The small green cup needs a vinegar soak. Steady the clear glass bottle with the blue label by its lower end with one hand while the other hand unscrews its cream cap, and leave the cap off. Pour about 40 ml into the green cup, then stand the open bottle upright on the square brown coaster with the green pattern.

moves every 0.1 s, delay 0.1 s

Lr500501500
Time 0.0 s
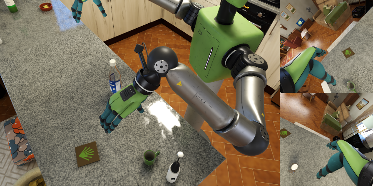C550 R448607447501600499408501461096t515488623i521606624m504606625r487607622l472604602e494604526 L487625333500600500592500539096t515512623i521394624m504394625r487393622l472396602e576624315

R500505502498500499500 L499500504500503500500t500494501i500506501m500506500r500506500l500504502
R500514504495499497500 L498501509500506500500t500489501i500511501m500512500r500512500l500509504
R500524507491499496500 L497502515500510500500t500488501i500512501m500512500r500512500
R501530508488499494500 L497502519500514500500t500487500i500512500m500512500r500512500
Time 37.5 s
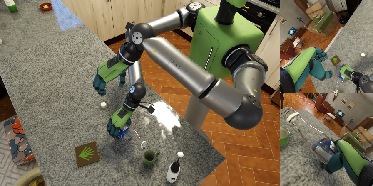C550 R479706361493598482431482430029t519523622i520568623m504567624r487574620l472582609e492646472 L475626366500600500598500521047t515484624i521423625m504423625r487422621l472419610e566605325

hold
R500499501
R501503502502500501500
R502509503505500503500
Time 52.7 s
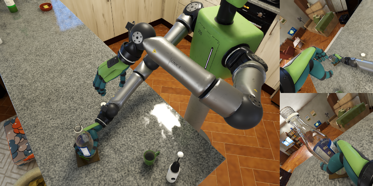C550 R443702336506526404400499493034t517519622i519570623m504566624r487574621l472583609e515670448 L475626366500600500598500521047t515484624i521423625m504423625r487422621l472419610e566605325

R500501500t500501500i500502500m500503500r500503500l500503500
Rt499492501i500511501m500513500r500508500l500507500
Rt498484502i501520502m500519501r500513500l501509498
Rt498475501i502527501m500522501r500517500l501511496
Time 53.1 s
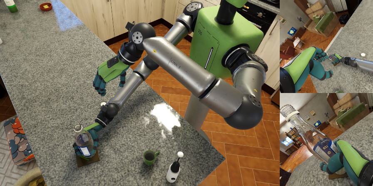C550 R443702336506527404400499494046t517515623i519577624m504575624r487580621l472589609e515670448 L475626366500600500598500521047t515484624i521423625m504423625r487422621l472419610e566605325

Rt499479500i502524500m500520501r500518500l500512494
R500500500t500484498i501513499m500519500r500517500l500510495
Rt500492499i500506499m500514500r500510500l499507497
Rr500507500
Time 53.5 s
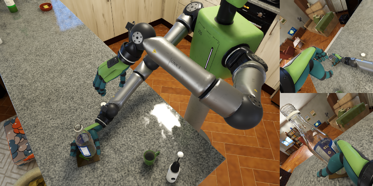C550 R443702336506527404400499494096t515490623i521604624m504601626r487602622l472603603e515670448 L475626366500600500598500521047t515484624i521423625m504423625r487422621l472419610e566605325

hold
hold
hold
hold
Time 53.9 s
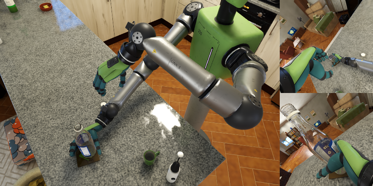C550 R443702336506527404400499494096t515487623i521606624m504606625r487607622l472605602e515670448 L475626366500600500598500521047t515484624i521423625m504423625r487422621l472419610e566605325

hold
hold
hold
R498498503
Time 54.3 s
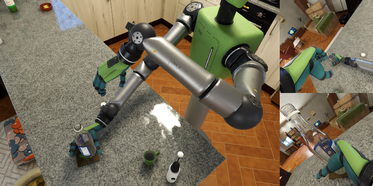C550 R443702336506527404400499494096t515487623i521606624m504606625r487607622l472605602e515670448 L475626366500600500598500521047t515484624i521423625m504423625r487422621l472419610e566605325

R498497507
R500497513
R500496518
R499494522e480508539
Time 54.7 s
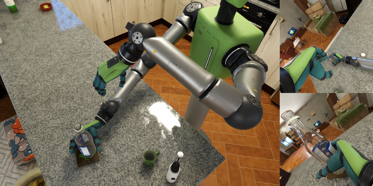C550 R442701340506527404400499494096t515487623i521606624m504606625r487607622l472605602e511673455 L475626366500600500598500521047t515484624i521423625m504423625r487422621l472419610e566605325

R499493527
R499488531
R499482533
R499476530
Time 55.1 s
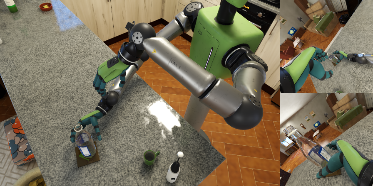C550 R442696352506527404400499494096t515487623i521606624m504606625r487607622l472605602e503676473 L475626366500600500598500521047t515484624i521423625m504423625r487422621l472419610e566605325

R499473526
R499472520
R499475515e487480521
R499478511
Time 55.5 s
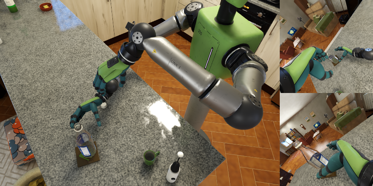C550 R441685363506527404400499494096t515487623i521606624m504606625r487607622l472605602e495671488 L475626366500600500598500521047t515484624i521423625m504423625r487422621l472419610e566605325

R499482509
R499488506
R499495503
hold
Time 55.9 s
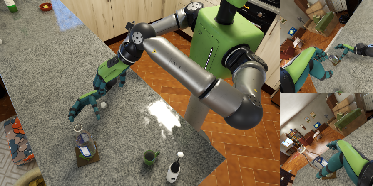C550 R441679366506527404400499494096t515487623i521606624m504606625r487607622l472605602e492665494 L475626366500600500598500521047t515484624i521423625m504423625r487422621l472419610e566605325

hold
hold
hold
hold
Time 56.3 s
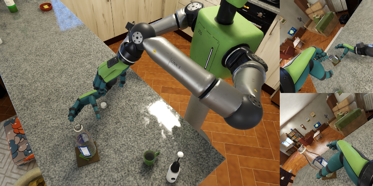C550 R441679366506527404400499493096t515487623i521606624m504606625r487607622l472605602e492665494 L475626366500600500598500521047t515484624i521423625m504423625r487422621l472419610e566605325

hold
hold
hold
hold
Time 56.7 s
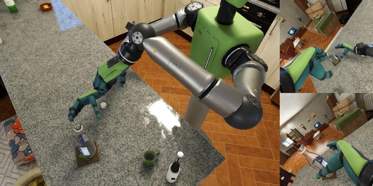C550 R441679366506527404400499493096t515487623i521606624m504606625r487607622l472605602e492665494 L475626366500600500598500521047t515484624i521423625m504423625r487422621l472419610e566605325

hold
hold
hold
hold
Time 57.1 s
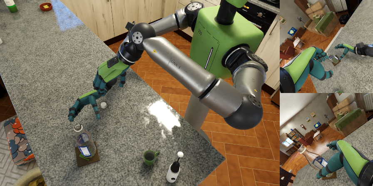C550 R441679366506527404400499493096t515487623i521606624m504606625r487607622l472605602e492665494 L475626366500600500598500521047t515484624i521423625m504423625r487422621l472419610e566605325

hold
hold
hold
hold
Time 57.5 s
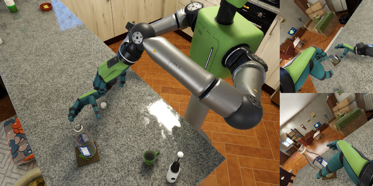C550 R441679366506527404400499493096t515487623i521606624m504606625r487607622l472605602e492665494 L475626366500600500598500521047t515484624i521423625m504423625r487422621l472419610e566605325

done
